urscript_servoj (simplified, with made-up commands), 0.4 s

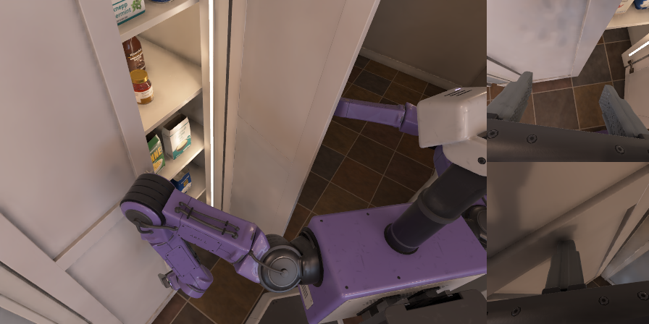R joints 100 19 78 82 125 51 -66, 525 122 1031, -6 77 -63, 100 8 1, 0. L joints 131 53 -40 135 -42 66 146, 234 486 756, 47 32 -82, 46 -89 -9, 88. Torso joints 746. Camera -142 406 1800, 60 -17 -78, -19 -98 8
right: servoj([1.7396, 0.3369, 1.3540, 1.4287, 2.1850, 0.8861, -1.1586])
right: rq_move(255)
left: servoj([2.2888, 0.9301, -0.7054, 2.3508, -0.7402, 1.1549, 2.5533])
left: rq_move(17)
set_torso([0.746])

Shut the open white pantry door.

right: servoj([1.8018, 0.1616, 1.2590, 1.5109, 2.1834, 0.4193, -0.6518])
left: servoj([2.2898, 0.9295, -0.7057, 2.3502, -0.7411, 1.1532, 2.5547])
